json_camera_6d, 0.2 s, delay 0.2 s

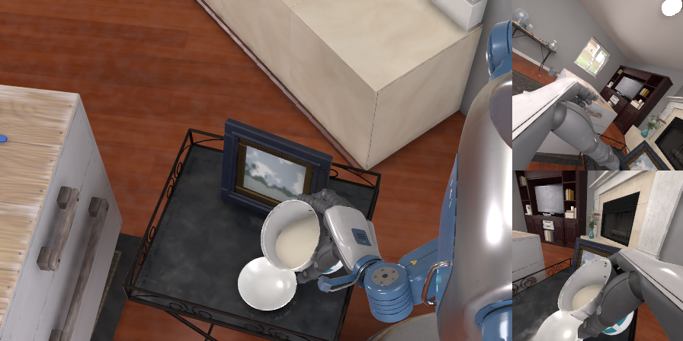R 101 142 1761, -52 19 83, 6 -97 25, 136, tips 19 -12 176, 29 153 175, 4 140 178, -18 138 173, -39 137 151. L -59 350 1460, 1 -74 67, 97 16 17, 136, tips 21 15 175, 30 -148 177, 6 -149 178, -18 -150 173, -40 -147 146. Camera 2186, -3 -53 -85
{"right": {"position": [0.101, 0.142, 1.761], "rotation": [-0.854, -0.178, -0.490, 0.058, -0.966, 0.252], "gripper": 0.136, "thumb": [0.019, -0.012, 0.176], "index": [0.029, 0.153, 0.175], "middle": [0.004, 0.140, 0.178], "ring": [-0.018, 0.138, 0.173], "little": [-0.039, 0.137, 0.151]}, "left": {"position": [-0.059, 0.350, 1.460], "rotation": [0.236, -0.649, -0.723, 0.972, 0.165, 0.169], "gripper": 0.136, "thumb": [0.021, 0.015, 0.175], "index": [0.030, -0.148, 0.177], "middle": [0.006, -0.149, 0.178], "ring": [-0.018, -0.150, 0.173], "little": [-0.040, -0.147, 0.146]}}

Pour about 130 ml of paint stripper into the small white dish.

{"right": {"position": [0.118, 0.141, 1.760], "rotation": [-0.910, -0.103, -0.401, 0.023, -0.979, 0.201], "gripper": 0.122, "thumb": [0.022, 0.021, 0.181], "index": [0.029, 0.132, 0.181], "middle": [0.006, 0.129, 0.178], "ring": [-0.018, 0.135, 0.173], "little": [-0.039, 0.139, 0.150]}, "left": {"position": [-0.059, 0.351, 1.460], "rotation": [0.238, -0.649, -0.723, 0.971, 0.166, 0.170], "gripper": 0.136, "thumb": [0.021, 0.015, 0.175], "index": [0.030, -0.148, 0.177], "middle": [0.006, -0.149, 0.178], "ring": [-0.018, -0.150, 0.173], "little": [-0.040, -0.147, 0.146]}}
